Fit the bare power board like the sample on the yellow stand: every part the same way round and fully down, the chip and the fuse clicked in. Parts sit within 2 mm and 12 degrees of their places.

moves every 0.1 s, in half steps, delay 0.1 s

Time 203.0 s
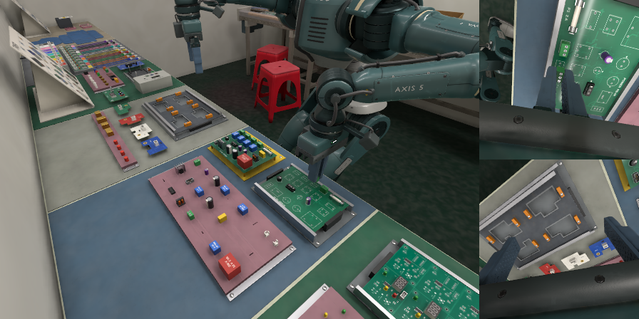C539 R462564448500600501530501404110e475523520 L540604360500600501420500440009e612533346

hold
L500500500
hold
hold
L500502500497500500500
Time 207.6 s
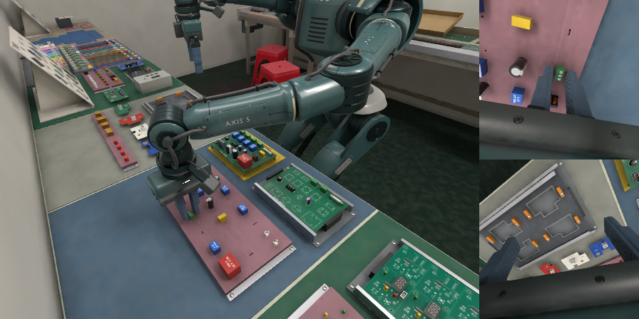C539 R462564448500600501530501404110e475523520 L468608340500600501420500441017e541543356

hold
L500502500
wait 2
L500500500500500500489
hold
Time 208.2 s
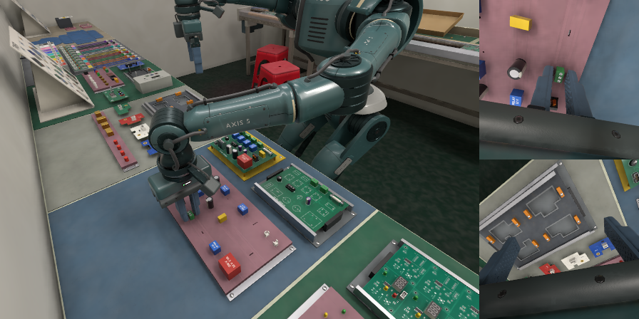C539 R462564448500600501530501404110e475523520 L468609340500600501419500441017e541543356

hold
hold
L500494500
L500482500
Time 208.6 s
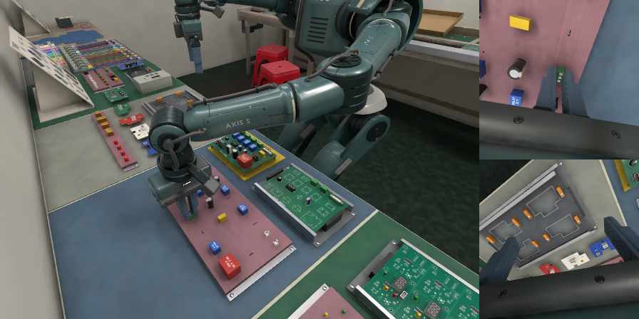C539 R462564448500600501530501404110e475523520 L468609340500600501419500441009e541543356

L503472500
L506468501
L518470507
L538474514
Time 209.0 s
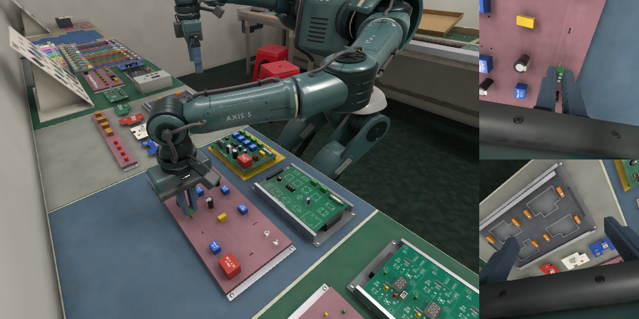C539 R462564448500600501530501404110e475523520 L469603340500600500419500441009e543540354

L562478523
L584486529e587490457
L596494535e595486461
L600498537
